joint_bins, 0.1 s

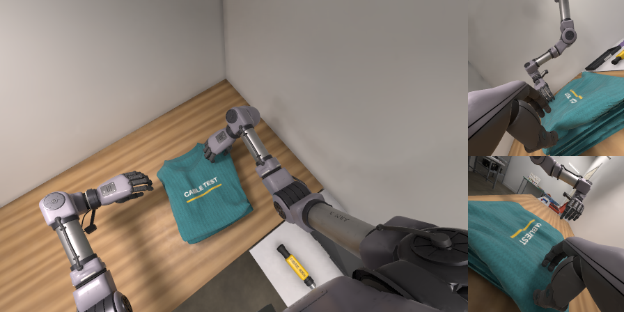R joints 23 -2 73 44 -94 -85, 505 -120 890, 0 15 -99, 0 99 15, 44, tips 15 18 124, 23 76 125, 5 76 125, -13 77 122, -34 77 109. L joints 21 15 78 81 -97 -83, 491 178 959, 0 -48 -88, 1 88 -48, 34, tips 15 -22 124, 23 -71 126, 5 -71 125, -13 -72 122, -33 -72 110. Torso joints 588. Base. Camera 209 -27 1675, 32 -18 -93, -49 -87 0

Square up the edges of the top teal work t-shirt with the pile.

128 128 128 128 128 128 116 128 128 128 128 128 128 128 128 128 128 128 128 128 128 128 128 128 128 128 128 128 92 128 128 128 128 128 128 128 128 128 128 128 128 128 128 128 128 128 128 128
